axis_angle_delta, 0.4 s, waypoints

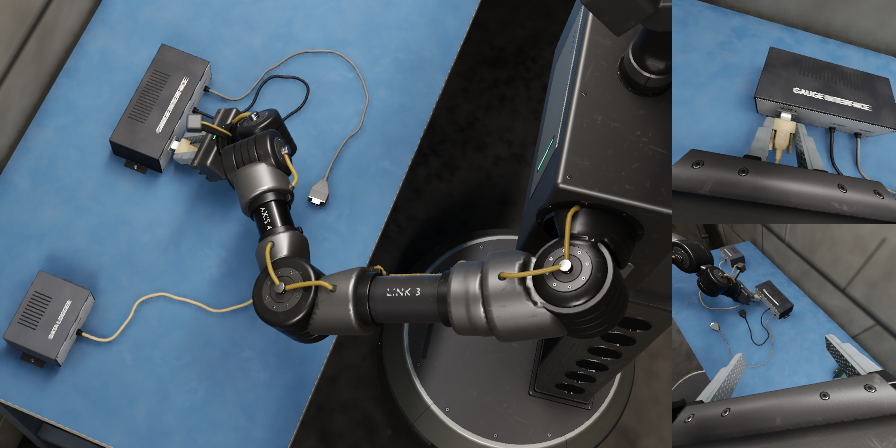R 450 -292 342, 61 40 -68, 74 -60 31, 110. L 666 24 38, 69 -10 -71, -14 -99 0, 30. Base. Camera 295 760 1714, 6 -37 -93, -97 -24 4

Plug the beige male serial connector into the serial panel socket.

right position: 0.0 0.0 0.0; rotation: 0.18 0.98 0.00 0.1
left position: 0.8 0.0 -0.2; rotation: 0.01 -0.94 0.33 0.6; gripper: 0.0
base: 0.0 0.0 0.0
